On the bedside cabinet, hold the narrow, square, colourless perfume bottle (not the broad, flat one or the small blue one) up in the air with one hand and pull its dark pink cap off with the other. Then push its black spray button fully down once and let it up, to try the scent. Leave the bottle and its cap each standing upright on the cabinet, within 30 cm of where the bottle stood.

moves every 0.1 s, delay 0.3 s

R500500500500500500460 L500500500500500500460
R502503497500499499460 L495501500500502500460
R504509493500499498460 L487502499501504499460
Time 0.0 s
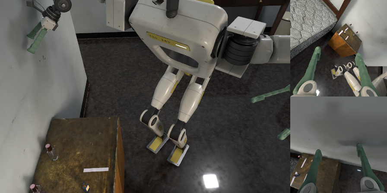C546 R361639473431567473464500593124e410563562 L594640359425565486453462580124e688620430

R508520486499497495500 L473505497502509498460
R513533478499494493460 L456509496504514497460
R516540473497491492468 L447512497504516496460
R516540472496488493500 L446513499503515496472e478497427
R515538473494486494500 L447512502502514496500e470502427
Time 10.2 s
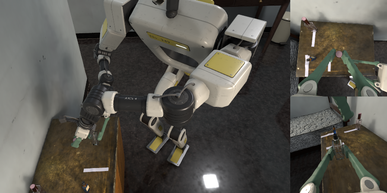C546 R434735404485543411401499516030e429701550 L417716385455589504508500600022e523633367

R500513500 L500547501
R500509500 L501541500
R500505500 L500530500
L500520500
L500514500
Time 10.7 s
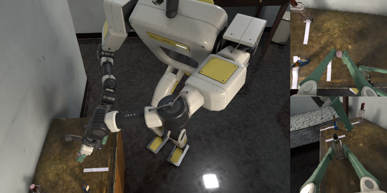C546 R436747405486543411401499515030e433703550 L417743382455589503507500600022e522649373

L500510500
L500505500
L500503500
hold
hold
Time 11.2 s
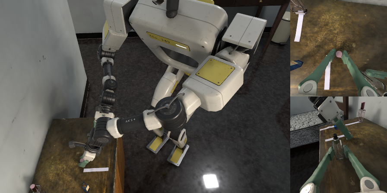C546 R436748405486542410401499515030e434703550 L417754383454589503507500600022e521655378

L500503500500500499520
hold
hold
hold
hold
hold
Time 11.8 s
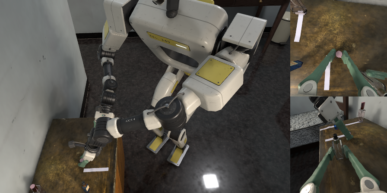C546 R436748405486542410401499515030e434703550 L417755383455589503507500600023e520655378

L501496500
L502491500
L506481500
L510469503500501498500
L514461509500502495460
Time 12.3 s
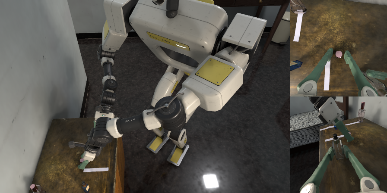C546 R436748405486542410401499515030e434703550 L417755383455589503507500600042e520655378

L518459519500504492460
L523461526499505489460
L526464530499505488500
L528472531499505488500e489473505
L529483531499504489500
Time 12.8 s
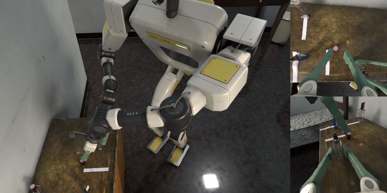C546 R436748405486542410401499515030e434703550 L423738387460592503509500600032e523645370

L526492526499503492500
L518498519500502495500
L510501510
hold
L501501501
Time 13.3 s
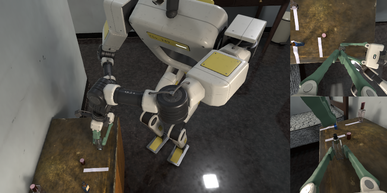C546 R436748405486542410401499515030e434703550 L438725402477597503517501599000e520634371

hold
hold
hold
Le501508501
Le501514502
Le501514502
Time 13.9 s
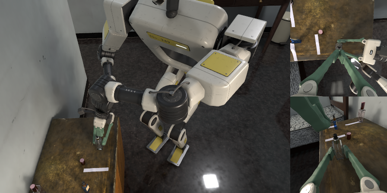C546 R436748405486542410401499515030e434703550 L440725405479598504518500598000e520634371

L497502500e498512505
L493505501e495510508
L490509502500500499500e492508512
L489512502e491506513
L492514502
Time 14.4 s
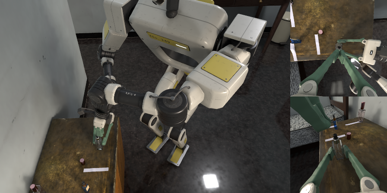C546 R436748405486542410401499515030e434703550 L440725405479598504518500598000e520640372

L497515500
L499515500
L499517500
L499520500e501515505
L500524500
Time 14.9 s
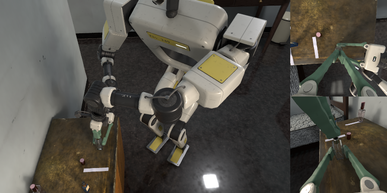C546 R436748405486542410401499515030e434703550 L436731406480598504518500598000e517643377

L500525499
hold
hold
R501503500501499500525 L500519499
L500511499
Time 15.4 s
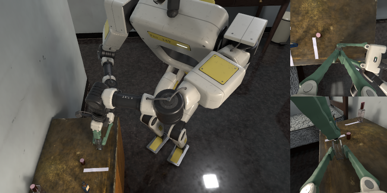C546 R435748405486542410401499515030e434703550 L436732406479598504518500598000e517645377

L502499499e499490497
L507485498500500499540e502480490
L521478495500500500540e511473478
R500498501500500500514 L534478494500500500540e521468469
R501497505 L541482493500500500540e524464468
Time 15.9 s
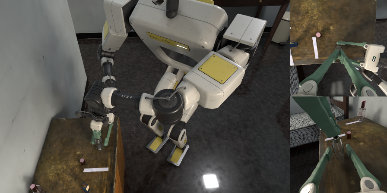C546 R436749405486543411401499515056e434703550 L436730406480598504518500598000e517644377

R502494511 L541484493500500499540e523463473
R503486521 L532488495e519474481
R504477528 L520492497e512488489
R504472529 L509497499501500499500e506496495
R503471524
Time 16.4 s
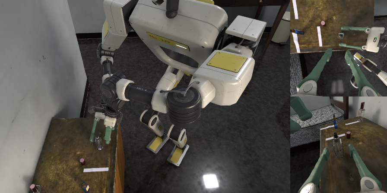C546 R436746409487543411401499514070e433702552 L454720402479598503518501598055e527627362

R502477517 L500500500
R502485510
R501493504
hold
hold
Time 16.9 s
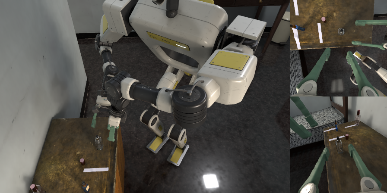C546 R438733421487543411401499514070e429693565 L458719402480598504518500598060e531624359

hold
hold
R500500500
hold
hold
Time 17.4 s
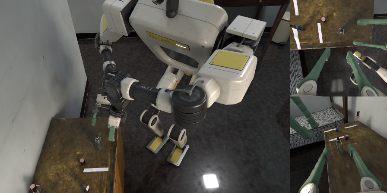C546 R438732422486543411401499515070e429692566 L458719402480598504518500598060e530624359

hold
hold
hold
hold
hold
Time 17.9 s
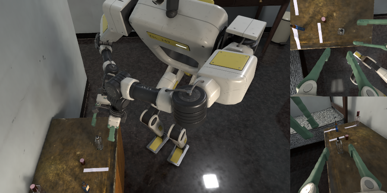C546 R438732422486543411401499514070e429692566 L458719402480598504518500598060e530624359

done
